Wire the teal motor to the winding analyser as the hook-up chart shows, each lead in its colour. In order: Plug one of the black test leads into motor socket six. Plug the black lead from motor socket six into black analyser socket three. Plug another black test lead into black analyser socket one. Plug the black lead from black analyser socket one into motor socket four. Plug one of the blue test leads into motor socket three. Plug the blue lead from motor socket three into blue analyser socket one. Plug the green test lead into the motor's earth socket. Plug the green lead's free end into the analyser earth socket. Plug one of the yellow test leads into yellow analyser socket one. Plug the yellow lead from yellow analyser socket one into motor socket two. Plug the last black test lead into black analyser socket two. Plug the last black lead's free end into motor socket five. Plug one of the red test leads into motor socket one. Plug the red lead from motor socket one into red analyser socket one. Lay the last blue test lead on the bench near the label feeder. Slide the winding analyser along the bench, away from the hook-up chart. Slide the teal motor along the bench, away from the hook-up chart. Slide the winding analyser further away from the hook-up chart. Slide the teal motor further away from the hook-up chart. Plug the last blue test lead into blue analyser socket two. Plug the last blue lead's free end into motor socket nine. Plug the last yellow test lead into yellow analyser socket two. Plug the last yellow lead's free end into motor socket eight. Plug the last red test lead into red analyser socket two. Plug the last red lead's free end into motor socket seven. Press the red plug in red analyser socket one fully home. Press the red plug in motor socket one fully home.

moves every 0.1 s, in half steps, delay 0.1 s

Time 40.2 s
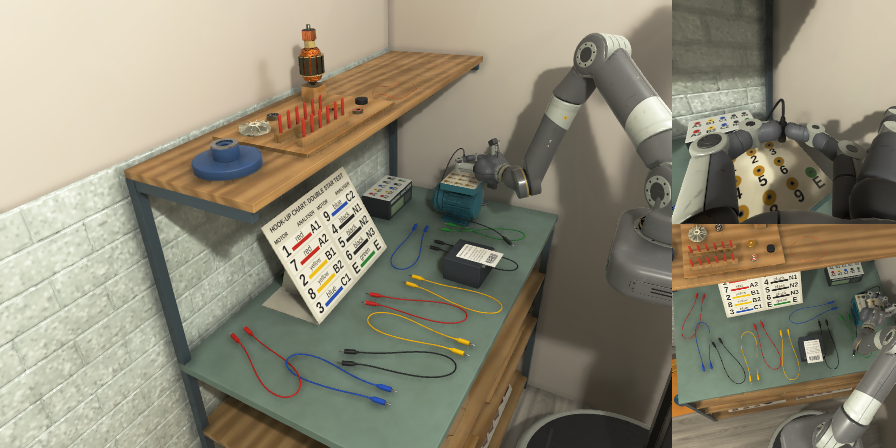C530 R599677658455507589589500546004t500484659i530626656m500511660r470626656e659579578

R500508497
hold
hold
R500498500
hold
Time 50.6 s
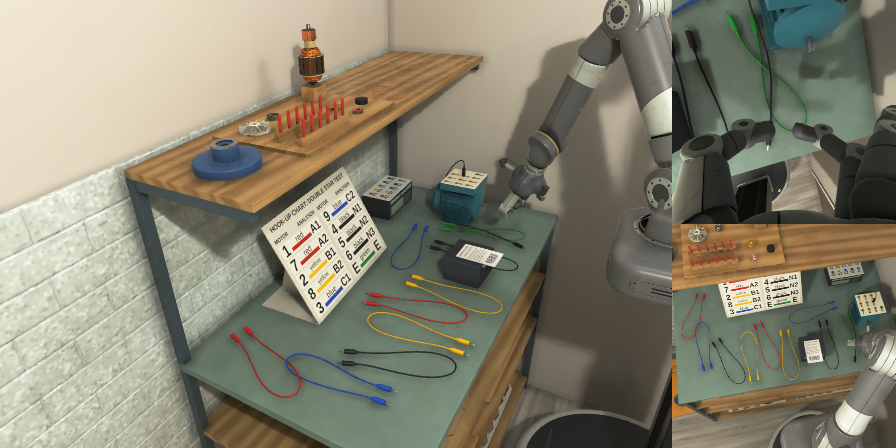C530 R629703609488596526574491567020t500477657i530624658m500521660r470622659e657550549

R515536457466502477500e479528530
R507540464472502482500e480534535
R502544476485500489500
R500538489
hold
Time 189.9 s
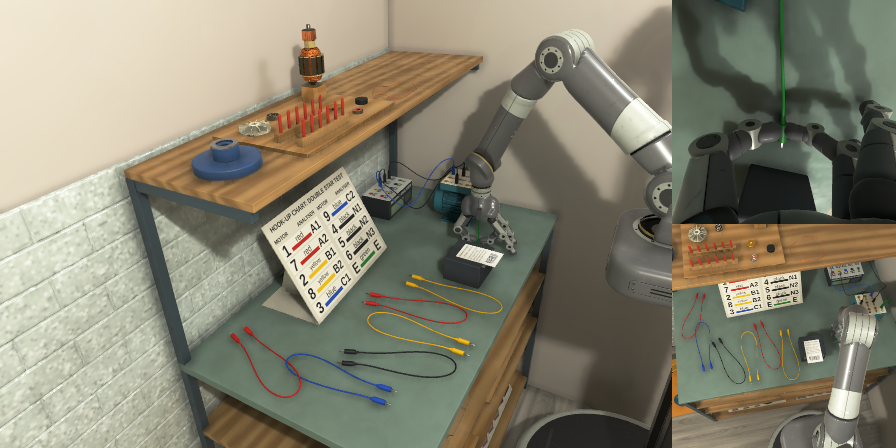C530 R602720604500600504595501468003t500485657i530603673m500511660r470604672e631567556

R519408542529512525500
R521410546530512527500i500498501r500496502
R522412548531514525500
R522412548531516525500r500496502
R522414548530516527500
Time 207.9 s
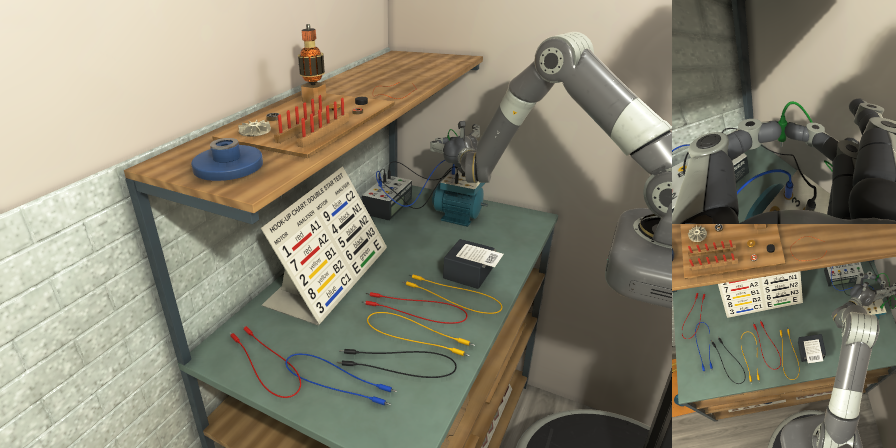C530 R582660669487501599599498513004t500484658i530594676m500511660r470601674e626576561

R407482553500492500500
R407490553487490498500
R412514549479490498500
R420546541476492498500
R436572534480492499500
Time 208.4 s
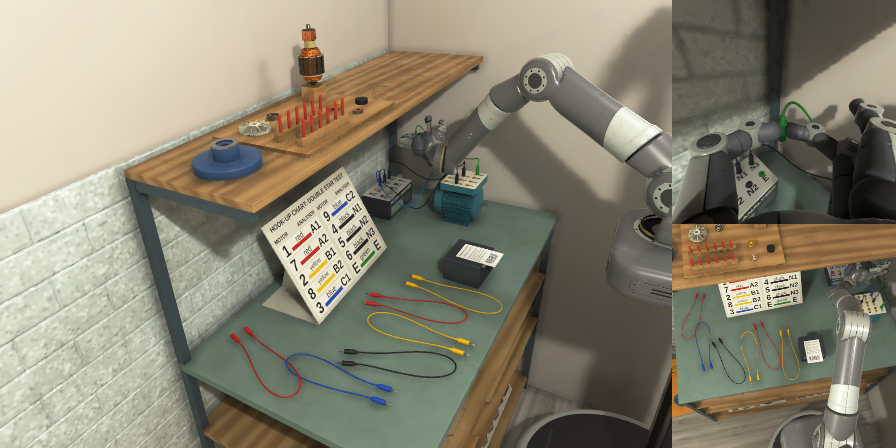C530 R557663683481511597598499520004t500484658i530594676m500511660r470601674e620588564

R455592531483492499500
R472600526487494498500t500517489i500501500m500473481
R482598522492496500500
R488586516
R494566514
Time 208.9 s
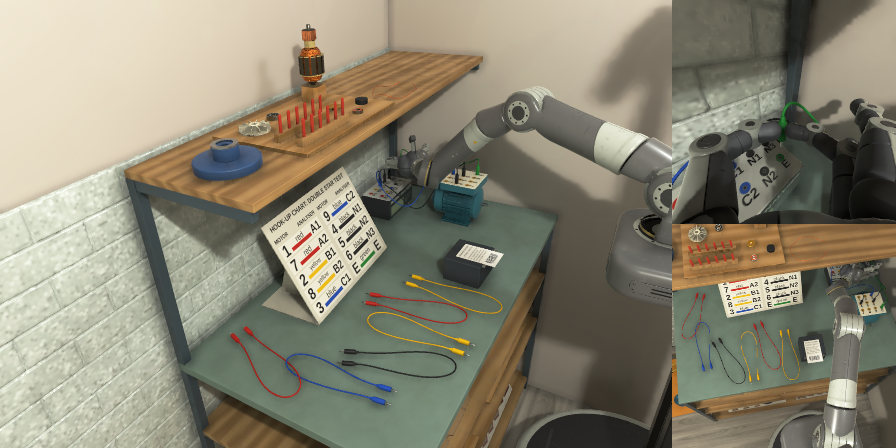C530 R549689690478520595597500523004t500484658i530595676m500511660r470601674e616610570

R498538507
R500514503
Rt500516490i500499500m500475483
Rt500513493i500496502m500480488r500505497
Rt500510495i500495502m500485492r500504497
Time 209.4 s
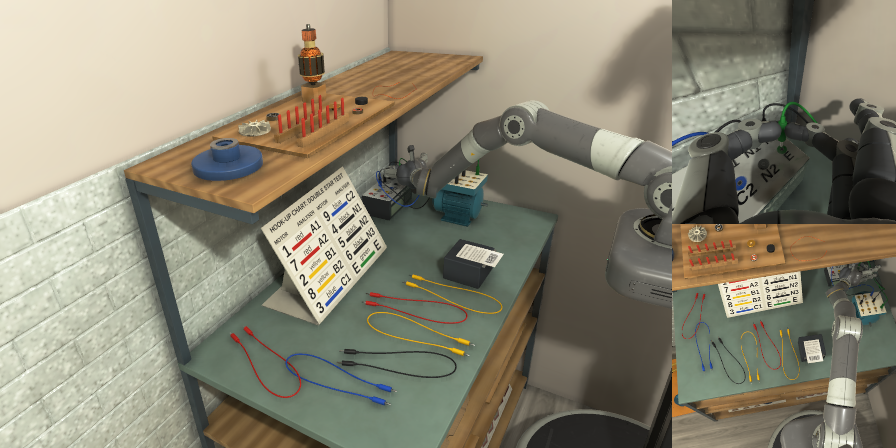C530 R549694691477521595597500523003t500484658i530594676m500511661r470601674e616615571

R501508501t500509495i500498501m500486492r500505497
R503522503i500501500r500505497
R503526506r500506496
R500516506
R500508506i500501499
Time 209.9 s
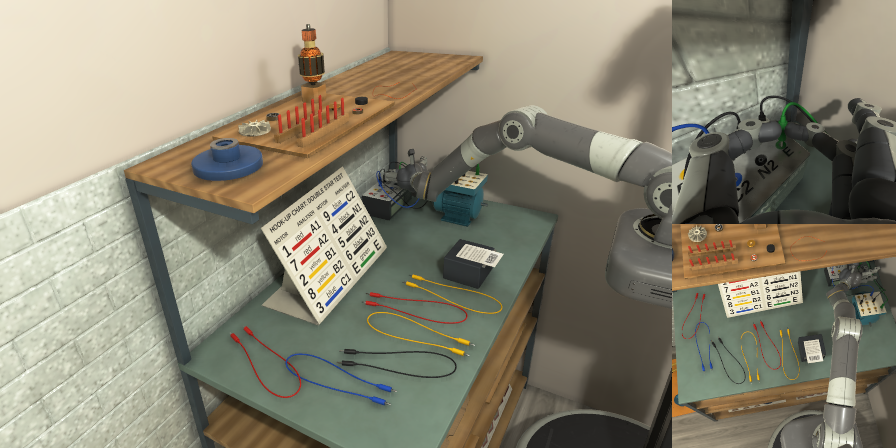C530 R549698692477521595597500523003t500484659i530593677m500511661r470604673e615619571

R500506506
R500510500
R500510492
R500514492t500511494i500501500m500483490
R500518494t500513492m500480487
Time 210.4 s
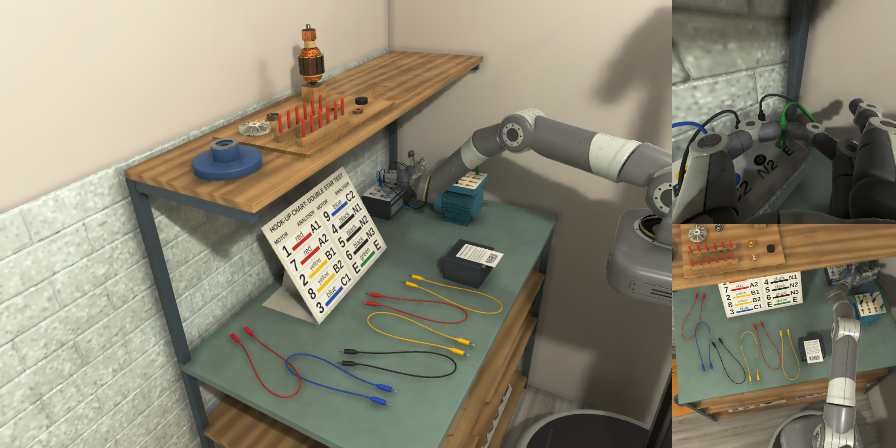C530 R549699692477520595597500523004t500484659i530594676m500511661r470602674e615621571

R500518494t500514491m500478485
R499518496t500516490m500476483
R499518496t500517488m500474481
Rt500518488m500472480
hold
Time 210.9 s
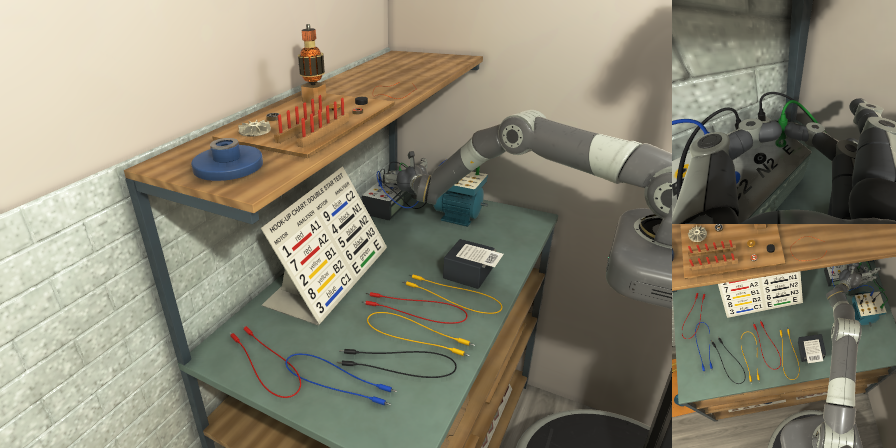C530 R549700692477520595597500523003t500485659i530595676m500511661r470602674e615621571

hold
R500500497
R500484497
R500472497
R500468497t500515490i500498500m500476484
R500482500t500512492i500495502m500481488r500503498
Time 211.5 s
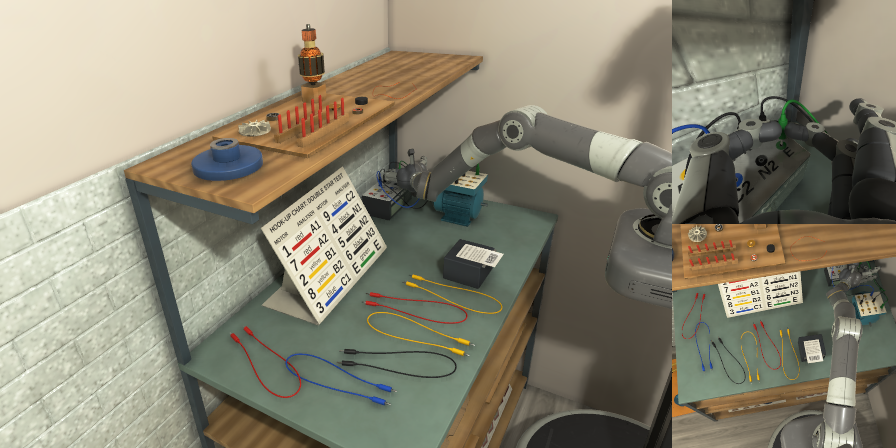C530 R549696691477521595597500524003t500485659i530594676m500511661r470602674e616616571

Rt500510494i500497501m500485491
Ri500500501r500504497
Ri500502499r500505497
hold
R500502500
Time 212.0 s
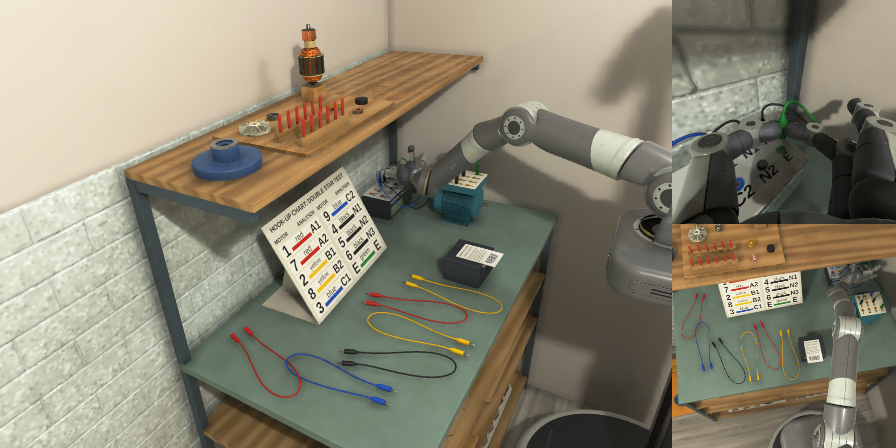C530 R549694692477521595597500523003t500485659i530592677m500511661r470602674e616615571

R499516499
R497528500
R497524503i500502500r500502499
R498512504
R500508506
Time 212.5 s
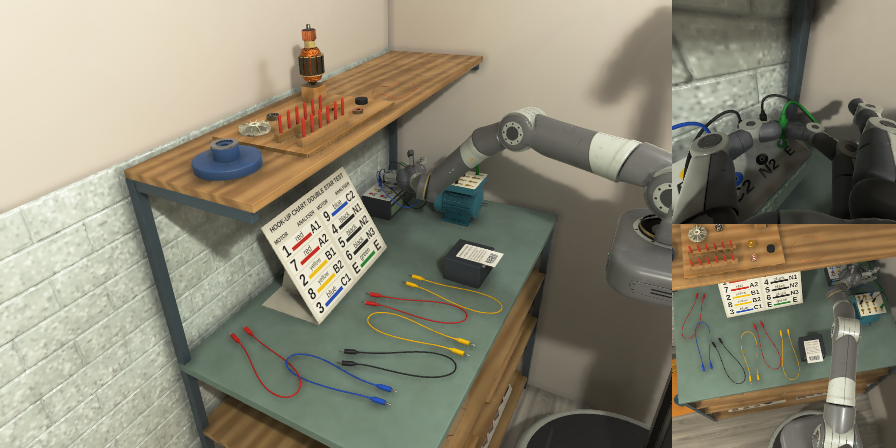C530 R548699692477521595597500523003t500485659i530594677m500511661r470607671e615620571

R500508503
R502508496
R503510489
R502512490i500500499m500484490
R500514494t500512492m500481488
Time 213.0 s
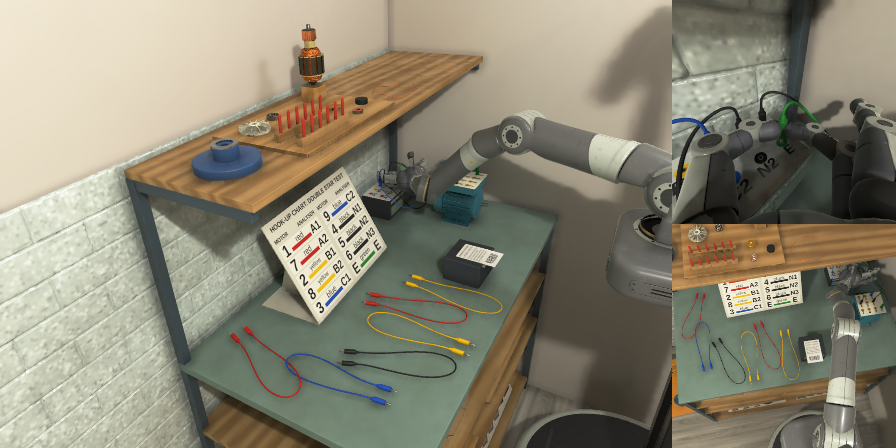C530 R549700692477520595597500523003t500484659i530595677m500511661r470608671e615621571

R500516494t500514491m500479486
R500516497t500516490m500476484
Rt500517489m500474482
Rt500519488m500472480
Rt500519487
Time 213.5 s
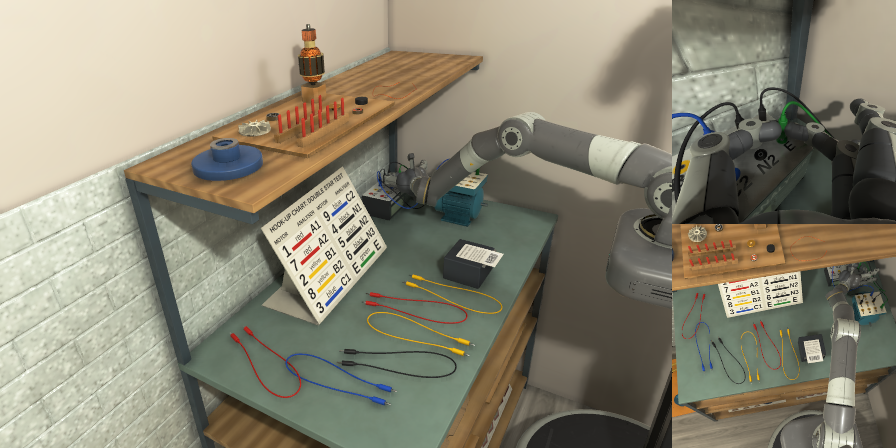C530 R549701692477520595597500523003t500485659i530595676m500511661r470608671e615623571

hold
hold
R502510496497494500500
R502510493497490500500
R500512497499504499500
R499514499499516499500
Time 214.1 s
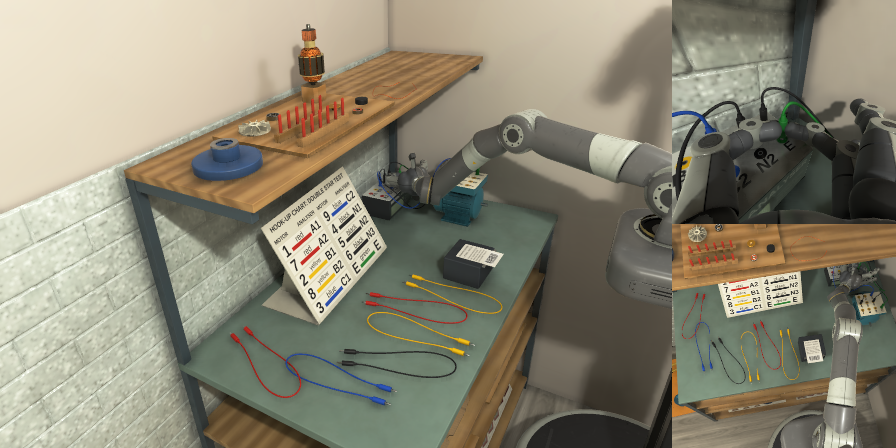C530 R549701692476520595597500525003t500485660i530595676m500511661r470608670e615622571

R499514496499508499500
R502516496497496500500
R502516496497494500500
hold
hold
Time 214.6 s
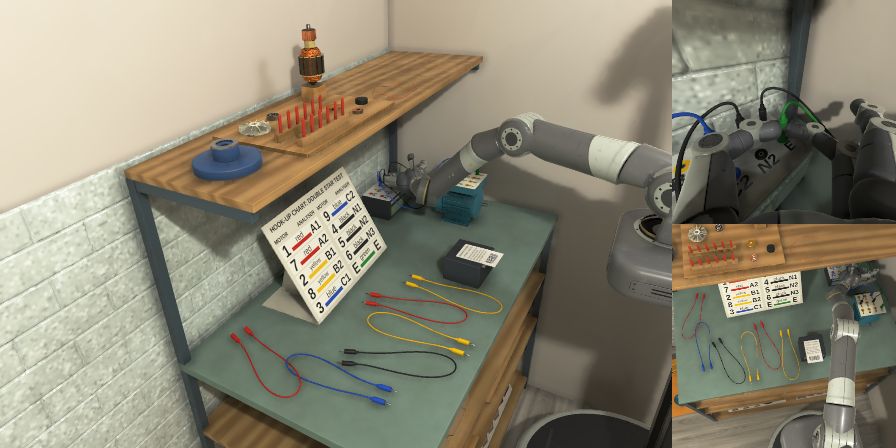C530 R549701692477520595597500523003t500485660i530595676m500511662r470608670e615623571

hold
hold
hold
R500508497t500519487m500471479
R500500500t500516489i500504498m500475483r500503498
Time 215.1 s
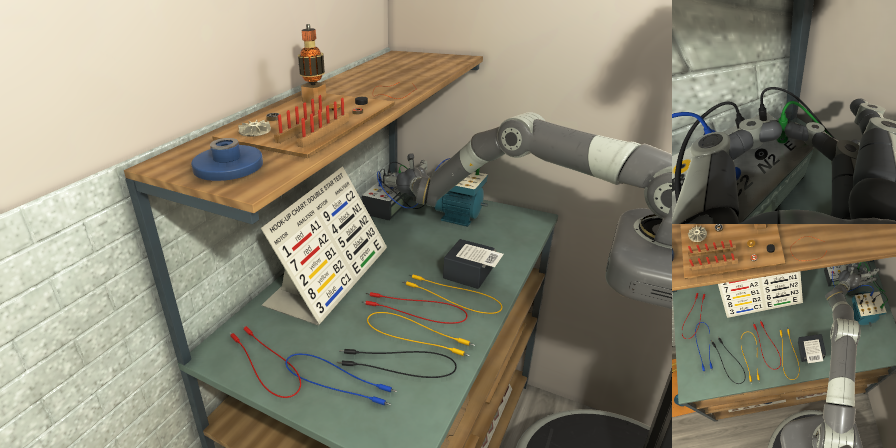C530 R549701692477520595597500523003t500485660i530595676m500511662r470608670e615623571

R500498500t500507494i500514493m500489491r500508494
R500494500t500498497i500523487m500503497r500511492
R500476500t500495498m500507498
R500458500t500495499i500516489m500507499r500509493
R500466500i500510492r500507494
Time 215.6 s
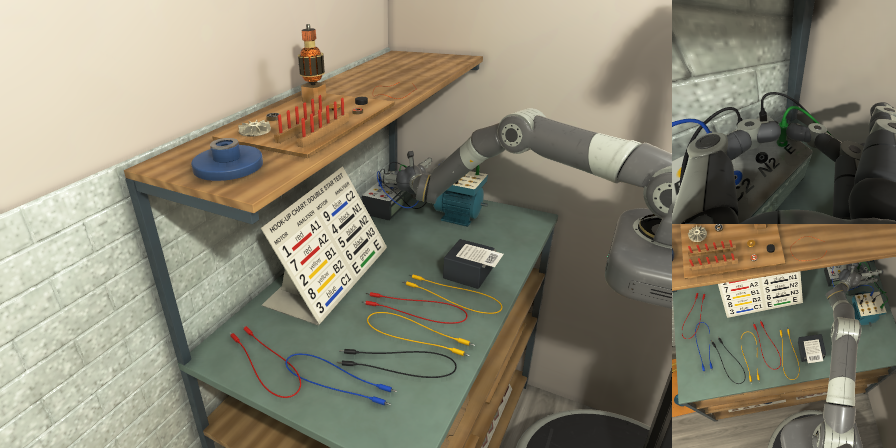C530 R549698692477521595597500524009t500483657i530617664m500515659r470618663e615620571

Rm500502501r500506495
hold
Rt500500501m500499500
Rm500499500
R500500500t500505500m500496500
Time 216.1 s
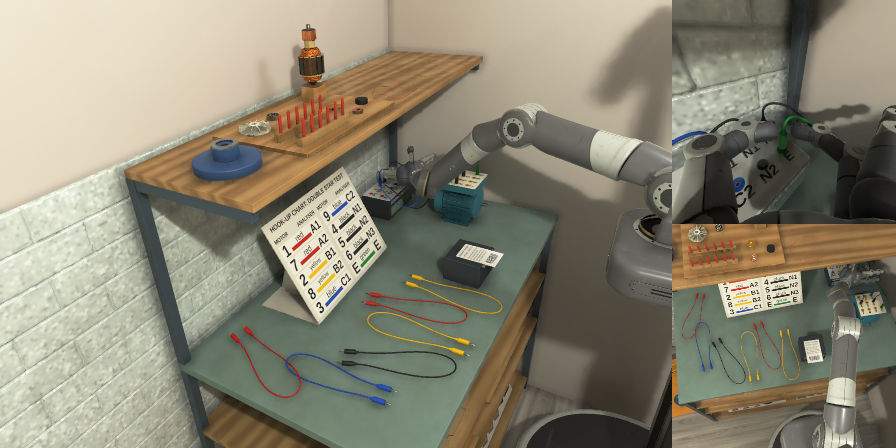C530 R549695692477521595597500523015t500480658i530625657m500518660r470625657e615617571

Rm500495500
Rt500505500m500495500
Rt500504500m500495500
Rt500503500m500495500
Rt500504500m500495500
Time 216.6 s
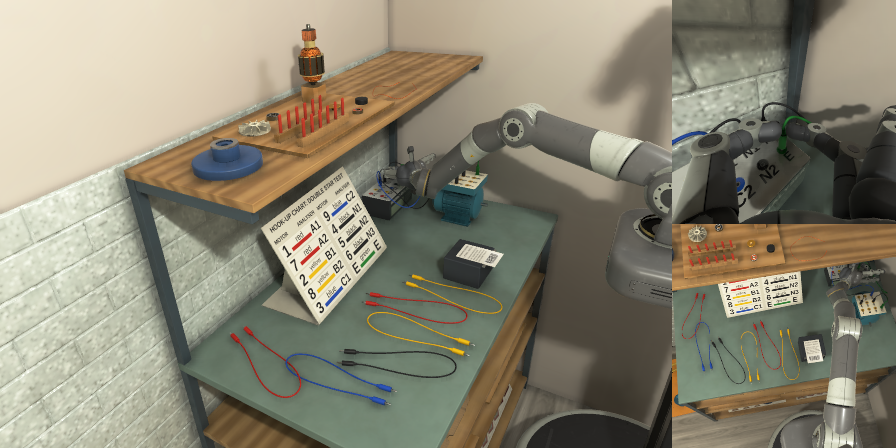C530 R549695692477521595597500523002t500486658i530625657m500511660r470625657e615617571

R500502500t500504500m500495500
R500510500t500504500m500495500
R501518499t500503497i500499501m500493496r500499500
R500522497t500510493i500496503m500483489r500496503
R500524497t500517488i500492506m500474481r500493506
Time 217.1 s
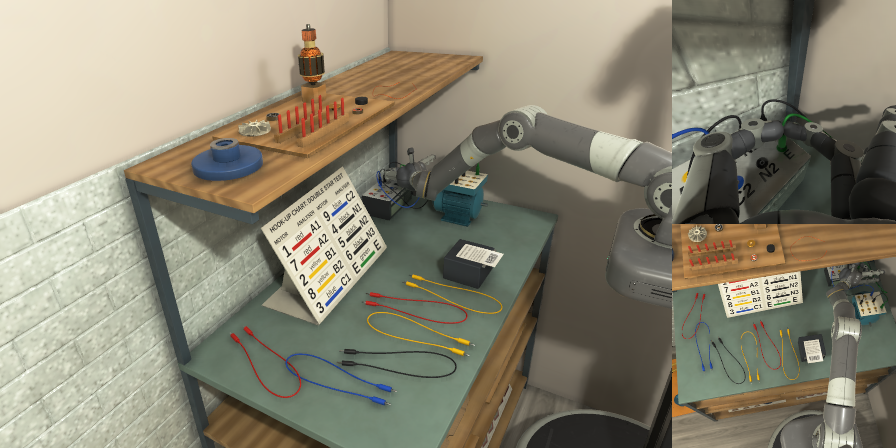C530 R549697692477520595597500523000t500487659i530624658m500509661r470623658e615619571

R502528496t500518487i500493506m500472479r500492506
R502532496t500518488i500492506r500492506
R502532493i500492506r500492506
R502524493i500492506r500492505
R502518496i500492505r500492505
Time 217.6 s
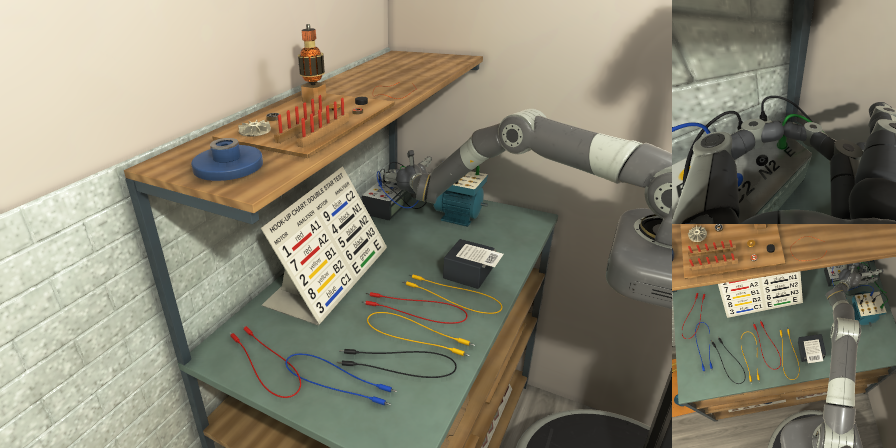C530 R549698692477519595597500523000t500488659i530612667m500509661r470613666e615621571

R500512497i500492505r500492505
Ri500493504r500492505
Ri500493504r500492505
Ri500494503r500491504
hold
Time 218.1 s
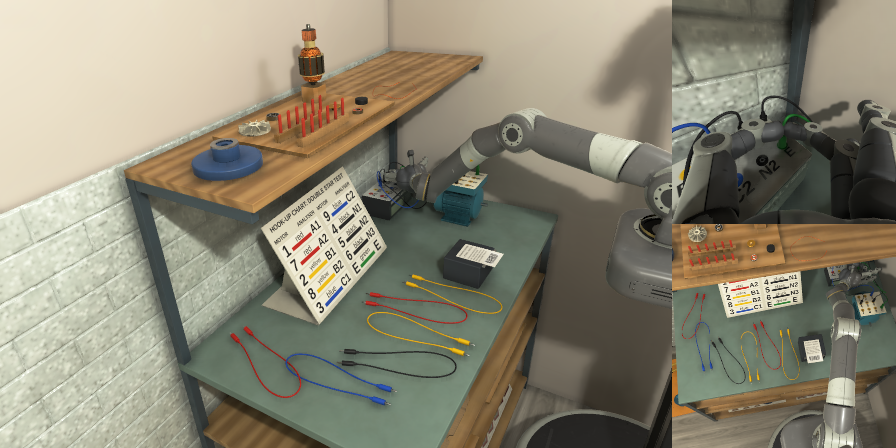C530 R549698692477520595597500523000t500488659i530601674m500509661r470599674e615620571

Ri500496502r500495502
hold
Ri500497501
R501504499t500513491i500503498m500478484r500505498
R500496500t500501497i500516491m500494493r500516492
R500494500t500491500i500522487m500509498r500522487
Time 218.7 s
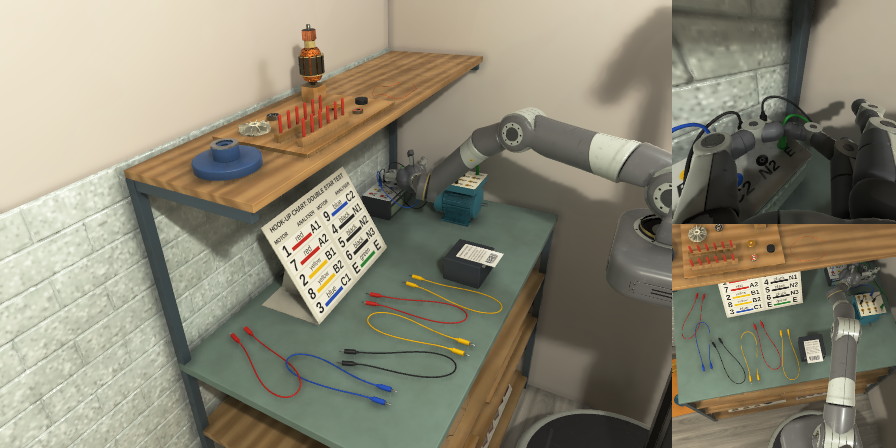C530 R549698692477521595597500523000t500488659i530601673m500509661r470600674e615619571

Rt500489501i500520486m500512499
Rt500488501i500512491m500514500r500515489
Rt500494500m500508501r500511491
R502496493t500498499i500505496m500502500r500507494
R505488482i500505495
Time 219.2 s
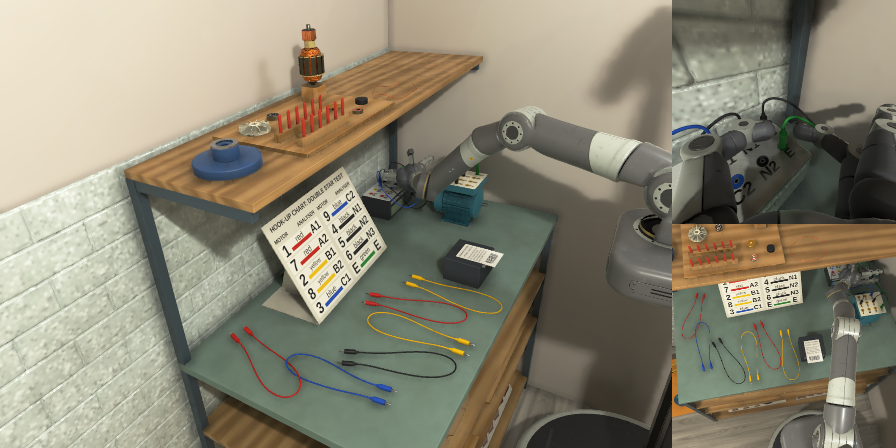C530 R549697691477521595597500523022t500477658i530621660m500522660r470623659e615618571

R507480469r500503497
R509474456
R512466442i500505496
R514460435
R507466445502496487500
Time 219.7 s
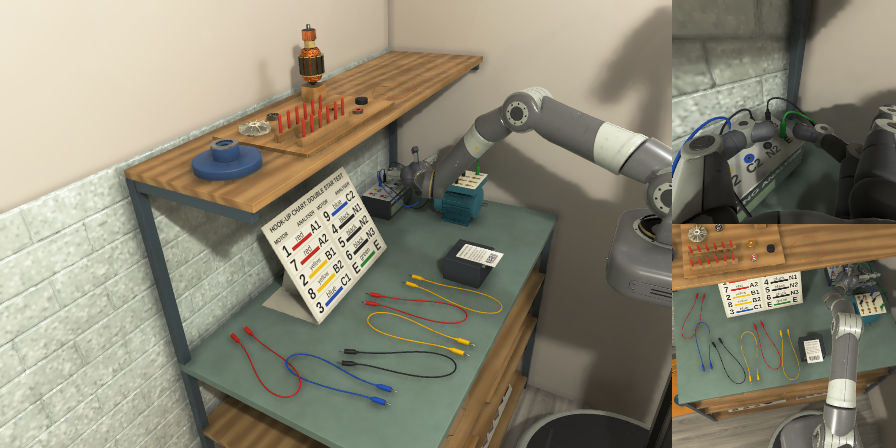C530 R552689678477521595597500524021t500477658i530624658m500521660r470622659e616601567

R495476459503490470500i500501499
R482478460499482452500
R472474449497472438500
R470472441496466430500
R471474439496462430500
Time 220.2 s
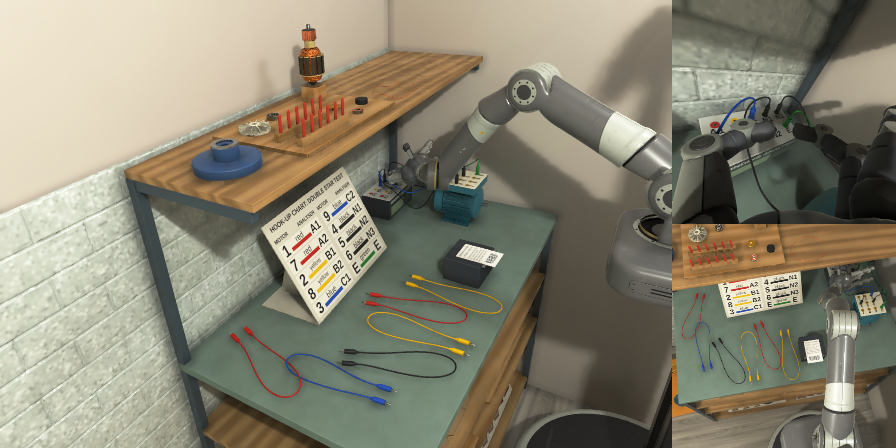C530 R548683666470531590583462540021t500477658i530625657m500521660r470622659e614589559

R473480438496458430500
R480484437497456432500
R486486434500452435500
R491490435500448435500
R500496432501446436500
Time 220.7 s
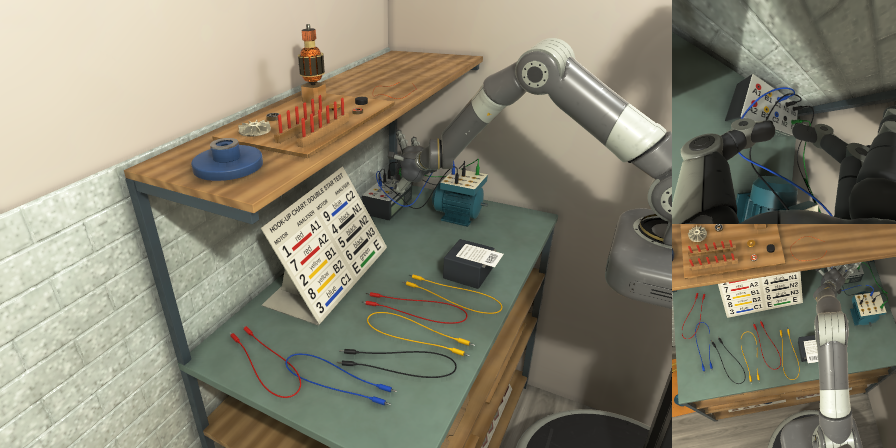C530 R541679646462556573512424564021t500477658i530625657m500521660r470622659e612571540

R507500431503444438500
R516506431504442439500
R520510430504440442500
R524514429504438445500
R527518429504436448500
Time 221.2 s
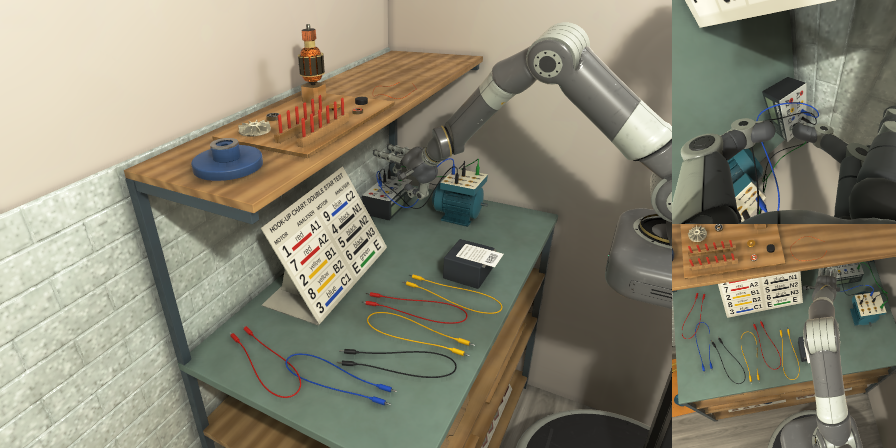C530 R546681625463575555437436544021t500477658i530625657m500521660r470622659e615562530

R527522426502436449500
R529524425502434452500
R527526423501432453500
R526528422499432455500
R519530417499432457500
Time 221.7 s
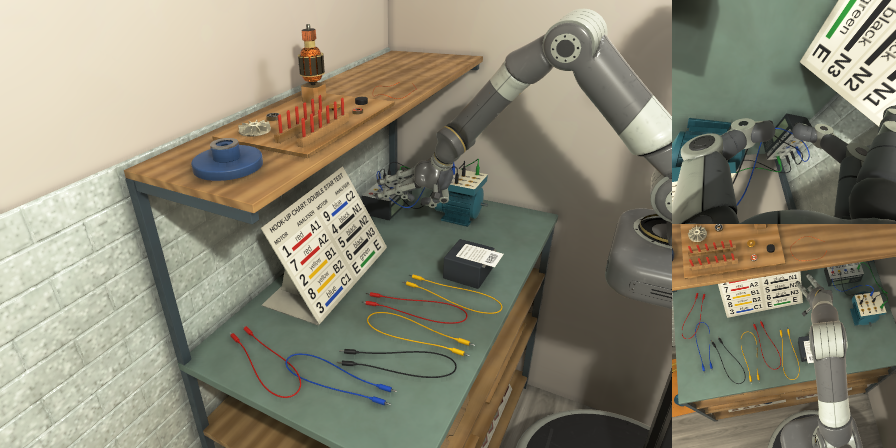C530 R553687606470588537405470494021t500477658i530625657m500521660r470622659e620557529

R512532416496430460500e500498500
R502536414493430463500e493506507
R491540410490430466500
R478542411486434470500
R468546412484438474500
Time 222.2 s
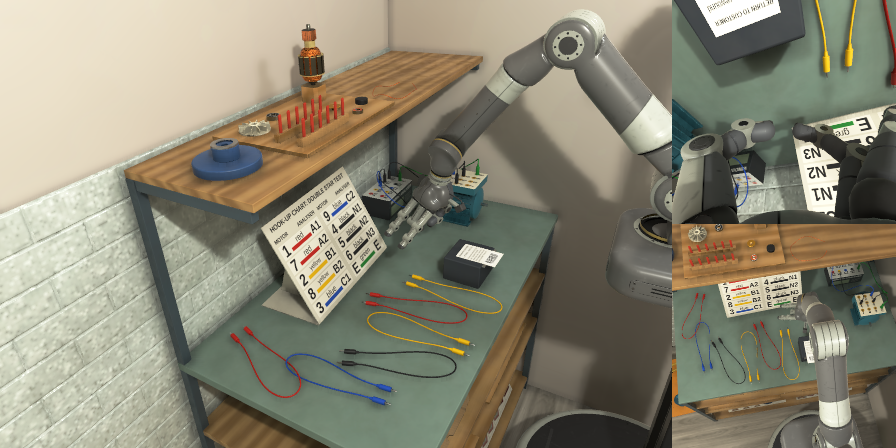C530 R554698579487598515429502430021t500477658i530625657m500521660r470622659e619558530

R464554422480456481500
R462560432475480488500
R471558453479494492500
R485550475486500497500
R495530488
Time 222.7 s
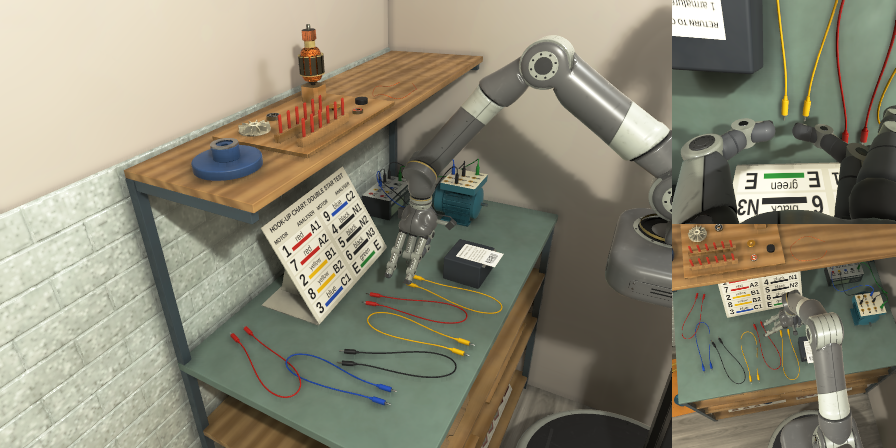C530 R547713563498600497446496416021t500477658i530625657m500521660r470622659e610571538

hold
R500500500
hold
hold
hold
R504522499
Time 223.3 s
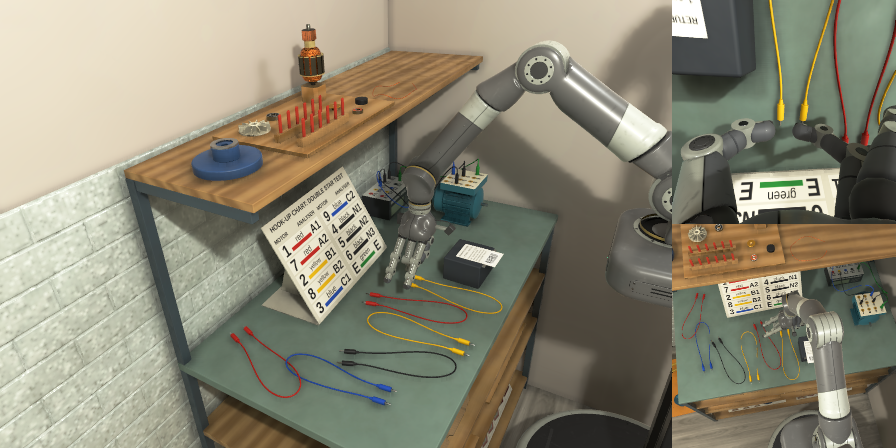C530 R547714562497600496445495417021t500477658i530625657m500521660r470622659e610572539

R510544499
R510548499
R507540499
R504532499
R501524499
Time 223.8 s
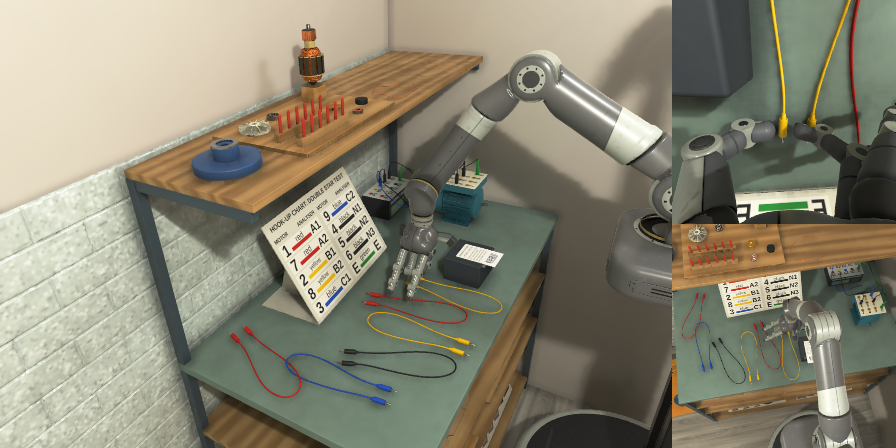C530 R549726562497600496445495417021t500477658i530625657m500521660r470622659e607578541

R500512500
Rm500502502
hold
Rm500502503
Rt500504500m500499502r500502498
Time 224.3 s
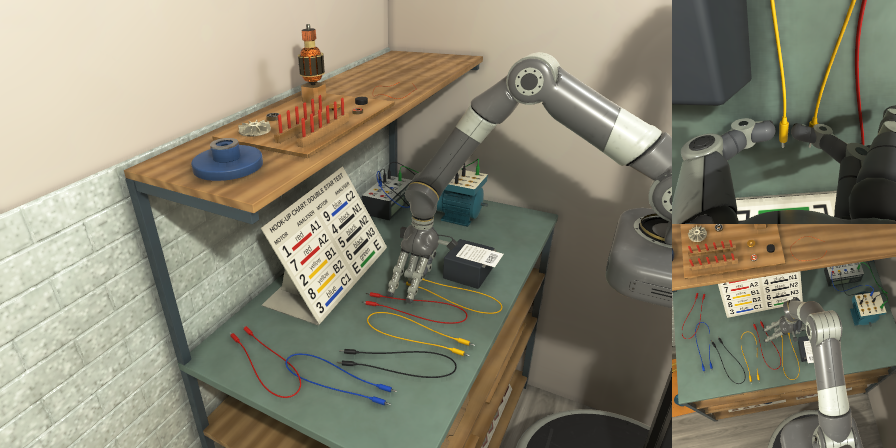C530 R549726562496600495445494417019t500477658i530625657m500519658r470622659e607579542

Rt500505500m500497502
Rt500505500m500497501
Rt500504500m500497501
Rt500504500m500497501
Rm500497501
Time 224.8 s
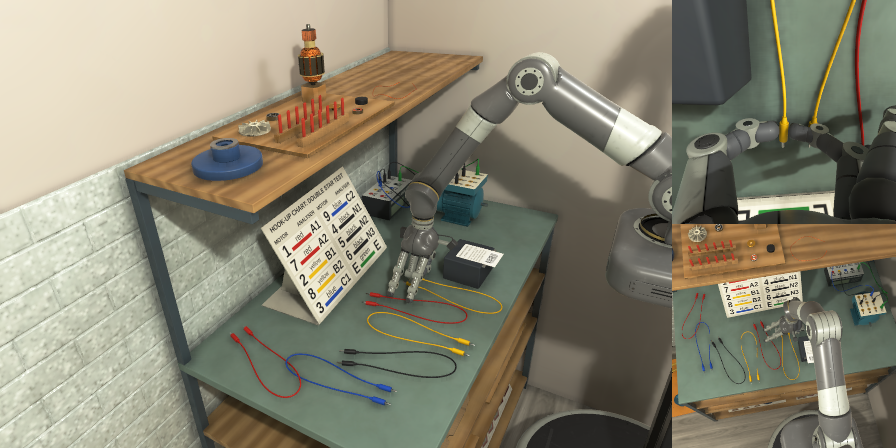C530 R549726562496600495445494417009t500482658i530625657m500515659r470621660e607579542

Rt500504500m500497501
Rt500504500m500496501
Rt500500499m500501501
Rt500502498i500497502m500496498r500502498
Ri500496503r500501499
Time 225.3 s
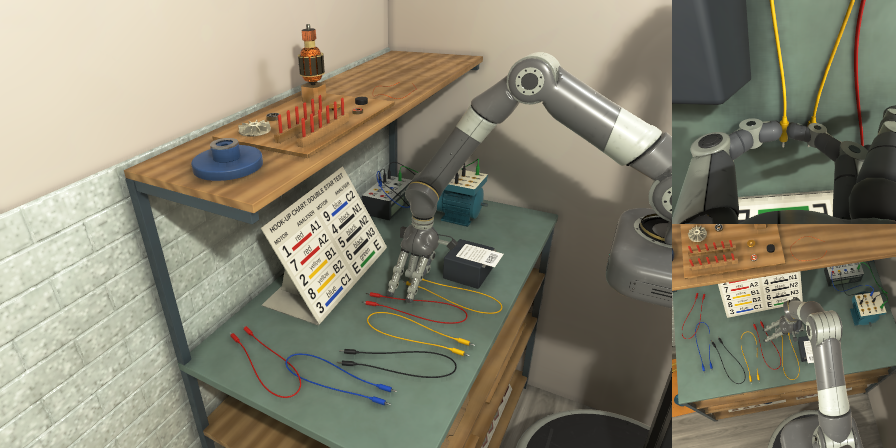C530 R549726562496600495445494417005t500485658i530624657m500513659r470621660e607579542

Rt500503499i500495504m500495498r500500499
Ri500496504r500500499
Rt500503499i500496504m500494498r500501499
Rt500504498i500495504r500502498
R500504500i500499500m500493497r500503498
